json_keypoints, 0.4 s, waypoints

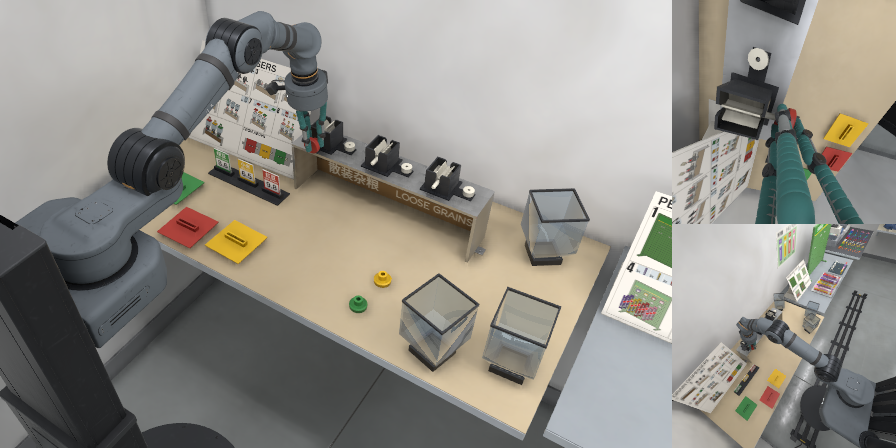R 734 2 201, 10 0 -99, -49 -87 -5, 25. Base. Camera -335 -767 1164, 61 40 -69, 54 -84 -1
{"arm": {"points": [721.9, 2.3, 320.8, 744.9, 21.4, 202.5, 723.0, -17.3, 200.4]}, "base": [0.0, 0.0, 0.000]}

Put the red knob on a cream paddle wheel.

{"arm": {"points": [731.4, 2.5, 321.1, 748.4, 11.0, 202.1, 738.5, -6.5, 201.2]}, "base": [0.0, -0.2, 0.000]}
